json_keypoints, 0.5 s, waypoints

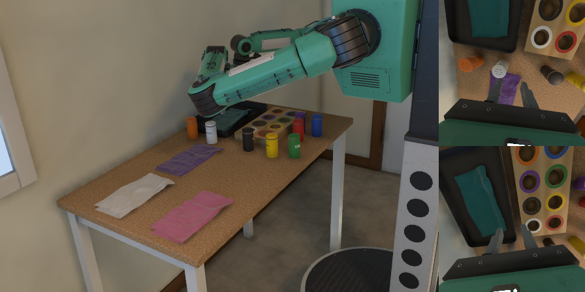R 632 -85 150, 5 0 -100, -100 0 -5, 40. L 629 87 150, 6 1 -100, -100 0 -6, 40. Base. Camera -386 1392 779, 56 -71 -43, -81 -59 -8
{"right": {"points": [625.5, -85.2, 269.4, 661.7, -84.8, 151.2, 601.9, -84.8, 148.0]}, "left": {"points": [622.7, 85.5, 270.1, 599.4, 86.5, 148.6, 659.3, 86.8, 152.0]}, "base": [0.0, 0.0, 0.000]}

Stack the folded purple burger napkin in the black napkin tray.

{"right": {"points": [625.1, -83.6, 269.8, 661.4, -83.4, 151.6, 601.7, -83.3, 148.4]}, "left": {"points": [622.6, 87.4, 270.2, 599.1, 88.1, 148.8, 658.9, 88.3, 152.0]}, "base": [-5.6, 144.1, -0.002]}
